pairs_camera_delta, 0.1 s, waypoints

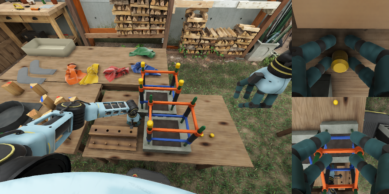R 361 12 408, 0 61 79, -7 79 -61, 25, tips 19 -20 131, 19 21 131, -19 21 130, -19 -20 131. L -85 192 830, 0 60 80, -100 -4 3, 10, tips 19 13 130, 19 -13 129, -19 -19 131, -19 18 131. Base. Camera 798, 0 -60 -80

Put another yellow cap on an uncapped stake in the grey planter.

R: position x=+0 y=+0 z=+0 rotation rx=+0.0 ry=-0.1 rz=-0.4 grip=-1 thumb thumb_x=+0 thumb_y=+0 thumb_z=+0 index index_x=+0 index_y=+0 index_z=+0 middle middle_x=+0 middle_y=+0 middle_z=+0 ring ring_x=+0 ring_y=-1 ring_z=+0 | L: position x=+1 y=-36 z=-50 rotation rx=-0.4 ry=+3.7 rz=+4.9 grip=-10 thumb thumb_x=+0 thumb_y=-6 thumb_z=-2 index index_x=+0 index_y=+10 index_z=-4 middle middle_x=+0 middle_y=+14 middle_z=-6 ring ring_x=+0 ring_y=-14 ring_z=-6 | base forward=+0 left=+0 turn_left=+0.0
